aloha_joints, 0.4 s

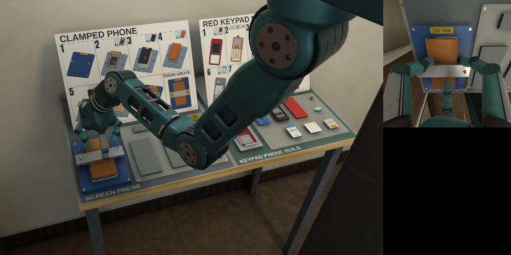R joints -4 18 82 22 -66 144, 542 70 46, 1 -1 -100, -80 -60 0, 64, tips 0 -40 153, 35 20 153, -35 20 152. Torso joints 776. Base. Camera -151 439 818, 51 -54 -67, -68 -73 7
[-0.073, 0.316, 1.436, 0.380, -1.157, 2.517, 0.43, 0.000, -0.040, 0.153, 0.035, 0.020, 0.153, -0.035, 0.020, 0.152, 0.776, 0.000, 0.000, 0.000]

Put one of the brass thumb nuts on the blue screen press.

[-0.004, 0.124, 1.745, 0.333, -1.095, 2.324, 0.43, 0.000, -0.040, 0.153, 0.034, 0.020, 0.152, -0.034, 0.021, 0.152, 0.776, 0.000, 0.000, 0.000]
